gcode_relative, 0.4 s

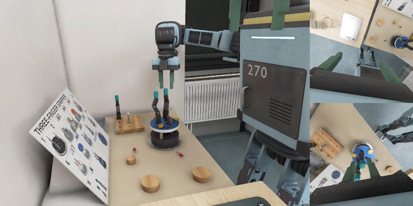R 371 -253 251, 0 0 -100, -81 58 0, 34. L 335 184 481, 0 0 -100, 0 -100 0, 110. Base. Camera 663 553 473, -26 -91 -33, -96 29 -4

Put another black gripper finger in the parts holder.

T1 G91 G1 X-0.2 Y0.6 Z-56.4
